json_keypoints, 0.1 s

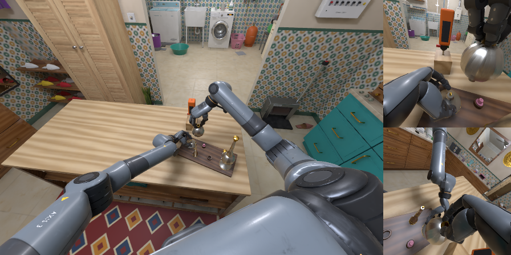R 565 -243 192, 0 1 -100, 17 99 1, 10, tips 17 33 123, 25 60 125, 6 60 125, -14 42 57. L 581 -196 41, -25 -62 -74, -95 29 8, 22, tips 17 -20 123, 26 -73 125, 6 -44 75, -13 -40 67. Base. Camera 123 -29 738, 61 -24 -76, -37 -93 0
{"right": {"points": [565.3, -243.7, 311.8, 562.8, -257.6, 191.6, 567.9, -227.9, 191.9], "thumb": [16.6, 32.9, 123.2], "index": [24.7, 59.8, 124.6], "middle": [5.6, 59.5, 124.5], "ring": [-13.5, 42.3, 56.5]}, "left": {"points": [611.7, -121.1, 129.2, 561.2, -189.8, 42.3, 601.1, -201.9, 38.8], "thumb": [16.9, -20.0, 123.2], "index": [25.9, -72.7, 124.7], "middle": [5.6, -43.8, 74.8], "ring": [-13.1, -40.5, 66.6]}, "base": [0.0, 0.0, 0.000]}

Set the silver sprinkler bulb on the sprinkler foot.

{"right": {"points": [574.9, -231.0, 314.7, 576.2, -239.0, 194.6, 573.6, -219.2, 194.9], "thumb": [17.8, 47.4, 118.4], "index": [23.6, 51.8, 121.9], "middle": [5.6, 52.5, 121.6], "ring": [-13.3, 41.9, 56.7]}, "left": {"points": [611.4, -120.6, 129.5, 560.7, -189.4, 42.7, 600.8, -201.6, 39.1], "thumb": [17.0, -19.6, 123.2], "index": [25.7, -72.8, 124.7], "middle": [5.6, -43.8, 74.9], "ring": [-13.1, -40.5, 65.9]}}
